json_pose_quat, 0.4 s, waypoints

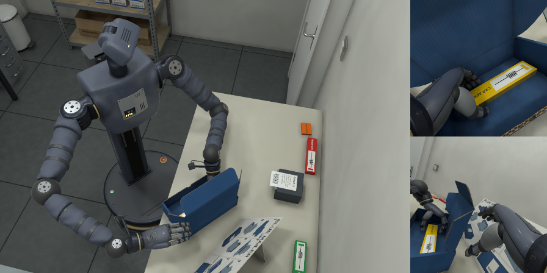R 642 -157 199, 6 66 -75, 44 66 61, 90, tips 15 -5 125, 21 99 126, 4 100 126, -12 100 121, -28 100 105. L 568 61 23, 4 -32 -95, -98 16 -10, 63, tips 14 -5 124, 21 -83 125, 4 -84 125, -13 -84 122, -27 -87 109. Base. Camera 1076 -374 1437, -46 37 -81, 61 79 1
{"right": {"position": [0.642, -0.157, 0.199], "rotation": [0.055, -0.224, -0.908, -0.349], "gripper": 0.090, "thumb": [0.015, -0.005, 0.125], "index": [0.021, 0.099, 0.126], "middle": [0.004, 0.100, 0.126], "ring": [-0.012, 0.100, 0.121], "little": [-0.028, 0.100, 0.105]}, "left": {"position": [0.568, 0.061, 0.023], "rotation": [0.087, 0.634, -0.756, 0.138], "gripper": 0.063, "thumb": [0.014, -0.005, 0.124], "index": [0.021, -0.083, 0.125], "middle": [0.004, -0.084, 0.125], "ring": [-0.013, -0.084, 0.122], "little": [-0.027, -0.087, 0.109]}, "base": [0.000, 0.000, 0.000]}

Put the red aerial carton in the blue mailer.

{"right": {"index": [0.022, 0.099, 0.125], "ring": [-0.012, 0.099, 0.122]}, "left": {"position": [0.556, 0.066, 0.107], "rotation": [0.086, 0.634, -0.756, 0.139], "gripper": 0.064, "thumb": [0.015, -0.006, 0.124], "index": [0.021, -0.087, 0.125], "middle": [0.004, -0.088, 0.125], "ring": [-0.013, -0.088, 0.122], "little": [-0.027, -0.088, 0.109]}}
